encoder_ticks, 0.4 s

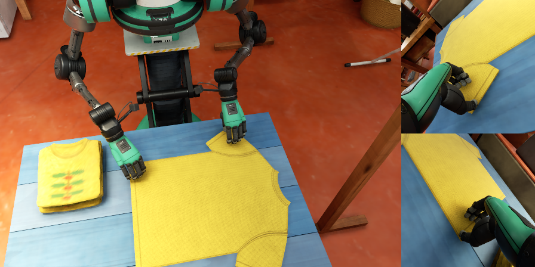R joints 11 28 -18 110 32 -65 -5, 476 -151 16, 3 3 -100, 87 50 4, 31, tips 15 24 124, 21 70 125, 4 70 125, -12 71 122, -28 73 109. L joints -7 33 -20 130 0 -73 41, 393 186 16, 3 0 -100, -100 -8 -3, 41, tips 14 -18 124, 21 -74 125, 4 -75 125, -12 -75 122, -27 -77 109. Torso joints 254. Base. Camera 1113 -51 988, -60 11 -79, 18 98 1
2171,2365,1843,3304,2418,1311,1997,31,15,24,124,21,70,125,4,70,125,-12,71,122,-28,73,109,1969,2419,1822,3526,2051,1216,2517,41,14,-18,124,21,-74,125,4,-75,125,-12,-75,122,-27,-77,109,254,0,0,2048

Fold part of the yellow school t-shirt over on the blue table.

2176,2362,1841,3298,2417,1311,1996,24,16,31,123,21,65,124,4,68,125,-12,65,122,-28,66,109,1970,2418,1822,3520,2050,1221,2516,32,16,-29,123,21,-70,125,4,-72,125,-12,-69,122,-27,-71,109,253,0,0,2048
